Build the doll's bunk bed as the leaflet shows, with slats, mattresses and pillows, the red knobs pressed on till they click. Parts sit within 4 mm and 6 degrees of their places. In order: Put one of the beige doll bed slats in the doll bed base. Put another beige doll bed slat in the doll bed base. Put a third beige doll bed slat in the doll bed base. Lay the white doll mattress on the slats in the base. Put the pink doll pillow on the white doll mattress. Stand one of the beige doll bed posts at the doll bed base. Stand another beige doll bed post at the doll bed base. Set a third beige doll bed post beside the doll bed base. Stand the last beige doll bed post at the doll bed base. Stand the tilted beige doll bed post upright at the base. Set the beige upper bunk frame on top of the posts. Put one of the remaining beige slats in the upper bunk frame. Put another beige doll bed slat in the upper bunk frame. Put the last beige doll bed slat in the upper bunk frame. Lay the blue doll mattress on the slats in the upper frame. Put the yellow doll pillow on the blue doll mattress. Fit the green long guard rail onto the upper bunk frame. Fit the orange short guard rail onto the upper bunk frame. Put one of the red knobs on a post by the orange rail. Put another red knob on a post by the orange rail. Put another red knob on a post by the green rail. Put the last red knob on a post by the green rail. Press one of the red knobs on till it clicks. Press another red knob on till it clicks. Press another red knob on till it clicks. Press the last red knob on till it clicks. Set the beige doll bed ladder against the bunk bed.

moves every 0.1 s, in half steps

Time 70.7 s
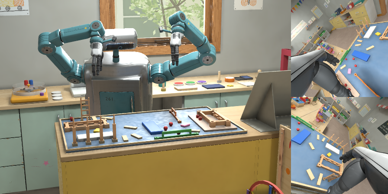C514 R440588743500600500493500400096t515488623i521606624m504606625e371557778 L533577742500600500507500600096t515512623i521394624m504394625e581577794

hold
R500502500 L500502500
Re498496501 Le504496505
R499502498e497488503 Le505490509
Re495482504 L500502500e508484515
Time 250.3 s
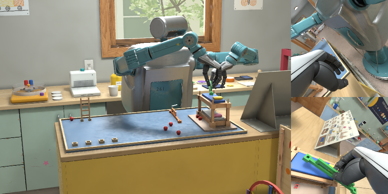C514 R573597701495600501599505486001t515538624i524553626m506555625e485571722 L596619785500600500599500516022t515472624i523435625m506435625e653589846

R568500565500448503500
R563512559498452501500
R548522546500464500500
R528526526500480500500
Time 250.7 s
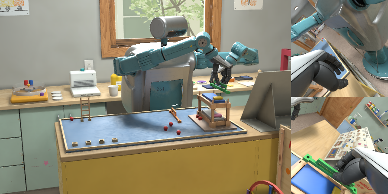C514 R584599712494600499599506514001t515538624i524553626m506555625e500573727 L596619785500600500599500516022t515472624i523435625m506435625e653589846

R511522512500490500500
R503512503
hold
hold
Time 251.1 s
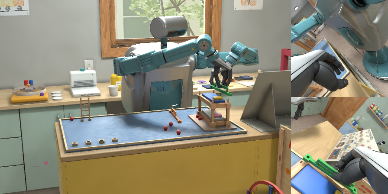C514 R586602713494600499598506519001t515538624i524553626m506555625e502575728 L596619785500600500599500516022t515472624i523435625m506435625e653589846

R497502500502506493500
R496506498504510486500e465510478
R495508497507512483500
R496508498507512483500
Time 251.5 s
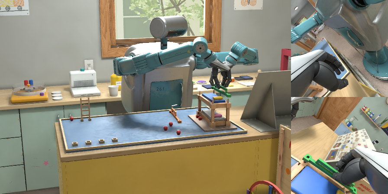C514 R586603713502600501599498513001t515538624i524553626m506555625e496577724 L596619785500600500599500516022t515472624i523435625m506435625e653589846

R500512500
R500518500
R500522500
R500520500
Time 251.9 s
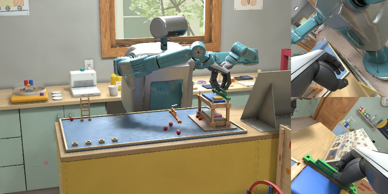C514 R586607713506600503599493510001t515538624i524553626m506555625e492580722 L596619785500600500599500516022t515472624i523435625m506435625e653589846

R500518500
R500516500
R500510500
hold
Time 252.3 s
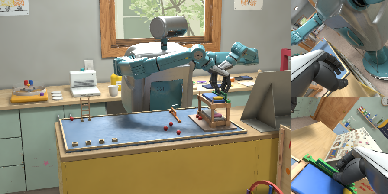C514 R586609713506600503599493510001t515538624i524553626m506555625e492582722 L596619785500600500599500516022t515472624i523435625m506435625e653589846

hold
Rt503510497i499494498m500495498 L495492497
Rt501503499i500498499m500498499 L485484489502502499500
R499498498t500499500i500501500m500501500 L465486472506502500500
Rt500499500m500502500 L445494453507500502500
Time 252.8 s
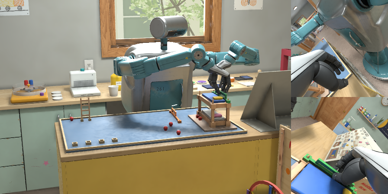C514 R586609713506600503599493510002t515537624i524553626m506555625e492582722 L594617784500600501599500515022t515472624i523435625m506435625e653589839

R500498500t500499500i500502500m500502500 L427502439508500501500
R500496500t500498500i500503500m500503500 L416508432510500502500e479494380
R499486498t500494500i501510501m500506500 L414514429510500502500
R495474497t500494500i499509500 L415518431508498501500
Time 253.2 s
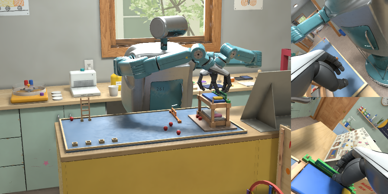C514 R585608713506600503599493510009t515534624i524557626m506559625e492581722 L576618769499600509599500515022t515472624i523435625m506435625e649588814

R480464483500504500500t500497500i499506499m500504500 L415520431507498502500
R461462468498508501500i499501499 L415520431508500503500
R438480451500512503500t500496500i500505500m500506500e450486488 L415522431508500503500e437504407
R422504435500514503500m500505500e433498482 L415526431510500502500e430502415
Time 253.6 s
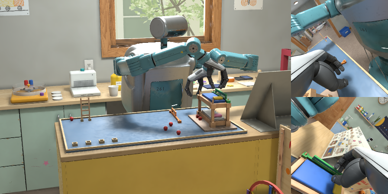C514 R578602707506600502600494505019t515530624i524564625m506564625e486578721 L557622755498599516599500515022t515472624i523435625m506435625e637589792

R414524429500516503500 L417526429510500502500e424506420
R415536431500516503500 L418530431507500502500
R418544434498516504500 L423532437507498502500
R419548435498514504500 L434534446507498502500
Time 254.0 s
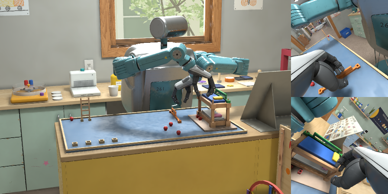C514 R562607694504600501600496495026t514527624i524568626m506568625e471582718 L542627743497597523599499515022t515472624i523435625m506435625e620592776

R419552435500514503500 L456532462
R421554434500514503500 L477528477501500502500
R423558437498514504500e453522501 L492516491
R429564440498514504500e457522503
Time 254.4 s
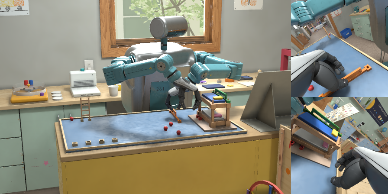C514 R545618680502600500599498485026t514526624i524568626m506568625e460588717 L533633736496596526599499515022t515472624i523435625m506435625e612595772

R437570449500512503500
R452574460500510503500
R472560477
R489542491
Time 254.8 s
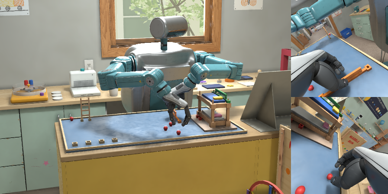C514 R532634670500600500597500476026t514526624i524568626m506568625e454595718 L533634736496597526599500515022t515472624i523435625m506435625e612595772

R499520498
R500506500
hold
hold
hold
